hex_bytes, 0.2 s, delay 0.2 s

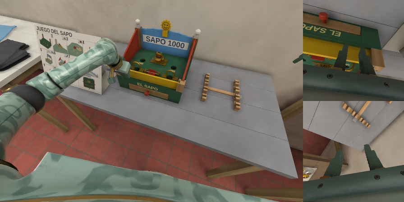R 504 258 326, 22 90 38, -52 -22 82, 48. L -138 454 494, 14 91 38, -94 0 35, 25. Base. Head 11 54. Camera 620, 0 81 58, 100 0 0

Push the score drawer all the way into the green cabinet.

done
